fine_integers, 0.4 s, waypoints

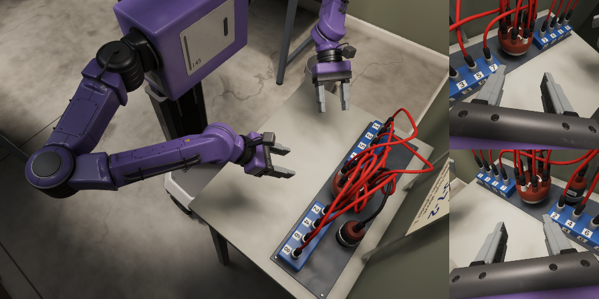R 493 -105 182, 56 60 -57, 74 -68 1, 56. L 485 123 186, 62 -54 -57, -66 -75 0, 56. Base. Camera 645 -455 867, -37 34 -86, 73 69 -4
49257,-10506,18236,-22909,-10092,-11957,5599,48460,12320,18646,23661,-8925,12331,5599,0,0,0

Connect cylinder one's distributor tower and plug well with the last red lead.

49261,-10444,18363,-22862,-10078,-11988,5599,48323,12465,18046,23667,-8989,12247,5599,2,-1,2
